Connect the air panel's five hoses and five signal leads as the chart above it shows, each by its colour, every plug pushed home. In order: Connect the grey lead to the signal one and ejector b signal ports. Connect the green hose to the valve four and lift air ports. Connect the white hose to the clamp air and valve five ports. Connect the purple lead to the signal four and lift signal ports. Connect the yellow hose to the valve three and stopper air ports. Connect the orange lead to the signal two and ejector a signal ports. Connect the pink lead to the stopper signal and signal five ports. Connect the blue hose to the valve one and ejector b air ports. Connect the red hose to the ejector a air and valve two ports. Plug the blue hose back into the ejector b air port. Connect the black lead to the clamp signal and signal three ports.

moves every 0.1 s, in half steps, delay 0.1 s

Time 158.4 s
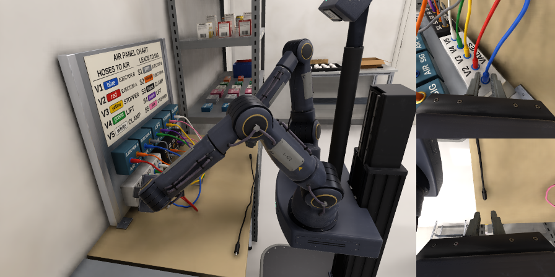C525 R538628510505582557400500510023e585531511 L433628430459551575487579440023e520552392

L525470461497494501500
L533454448488484500500
L535446449480476494500
L537440453476474489500
L536442454475476487500
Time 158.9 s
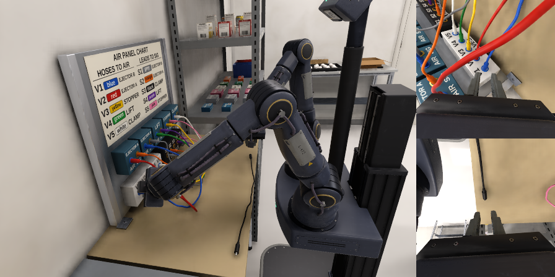C525 R538628510505582557400500510023e585531511 L440618419451559564497572431023e532543390

L536446454477474483500
L536454454480474483500
L537462453481472481500
L542470449481470481500
L544482450482470484500
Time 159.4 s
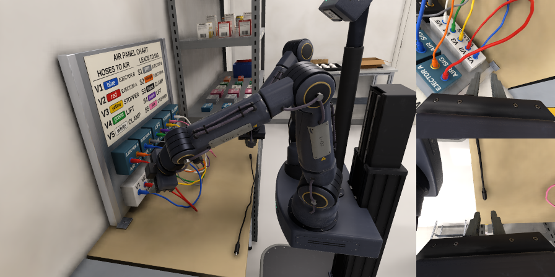C525 R538628510506582557400500510023e585531511 L449606406448577538526556422023e552535390

L547488449482468484500
L551494450483466486500
L553502451484468488500
L556508453484468488500
L557510456481466488500
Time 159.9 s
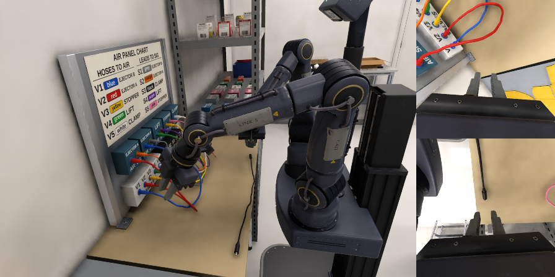C525 R538628510505582557400500510023e585531511 L463605392452587509557538427023e567535381

L559514459479466492500
L561516463480466494500
L566520471480466494500
L568522479477468495500
L571524486475470498500
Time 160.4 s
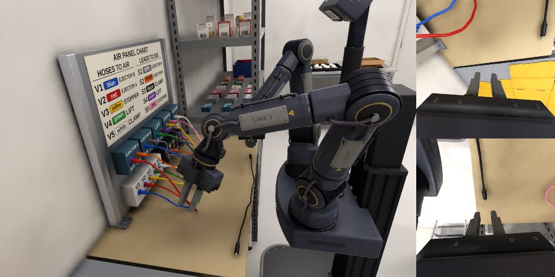C525 R538628510505582557400500510023e585531511 L478610383458589482577524441023e574538372

L575526493474470500500e508510484
L578528500472470499500
L578530507471472498500
L579534510471474498500
L575536512473476497500
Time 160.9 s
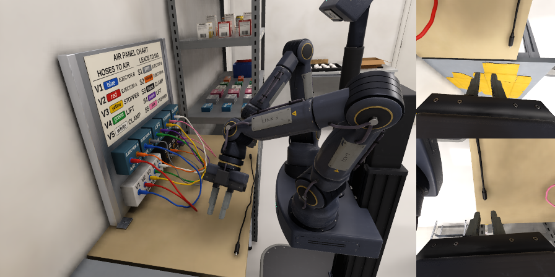C525 R538628510505582557400500510023e585531511 L497617382467580451590511458023e576539370

L560534510476478497500
L546534506480478494500
L528532504487482494500
L514526500494486494500
L507514500498492496500
